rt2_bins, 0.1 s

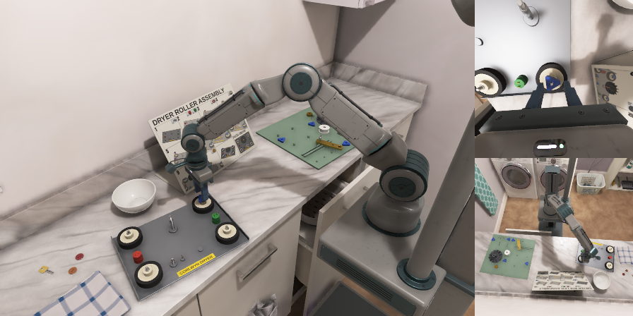R 565 329 75, 1 -1 -100, 98 -18 1, 40. Base. Camera -138 803 821, 60 -55 -59, -70 -72 -4

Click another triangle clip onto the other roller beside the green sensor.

0 130 112 130 128 128 125 151 128 128 128
